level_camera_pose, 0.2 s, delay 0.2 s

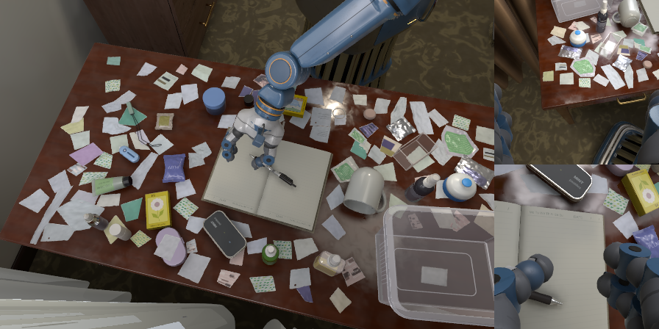R -34 718 317, -41 77 -48, -90 -27 34, 39, tips 0 -31 116, 15 31 118, -15 29 118. L 607 505 593, -28 64 -72, -93 0 36, 115, tips 0 72 116, 15 -71 117, -15 -71 117. Camera 825, -4 92 38, 100 4 0
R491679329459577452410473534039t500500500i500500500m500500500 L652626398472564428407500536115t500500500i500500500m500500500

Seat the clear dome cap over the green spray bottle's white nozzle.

R498684348462577449408465517030t500505499i500495499m500495499
